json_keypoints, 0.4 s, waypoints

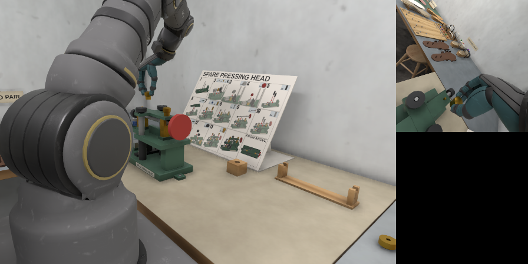R 386 410 1028, 1 0 -100, -26 96 0, 15, tips 14 26 105, 18 54 106, 4 53 106. Base. Camera -16 -294 1117, 63 73 -25, 76 -64 3
{"arm": {"points": [385.5, 410.1, 1147.9, 390.9, 393.0, 1028.0, 381.7, 427.1, 1027.9], "thumb": [13.6, 25.6, 104.8], "index": [17.8, 53.8, 105.9], "middle": [4.1, 53.0, 106.4]}, "base": [0.0, 0.0, 0.000]}

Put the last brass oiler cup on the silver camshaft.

{"arm": {"points": [368.3, 416.2, 1132.1, 371.5, 406.2, 1012.1, 366.1, 426.2, 1012.1], "thumb": [13.8, 36.4, 101.8], "index": [17.6, 47.5, 103.7], "middle": [4.3, 48.6, 105.0]}, "base": [-0.1, 0.1, 0.000]}
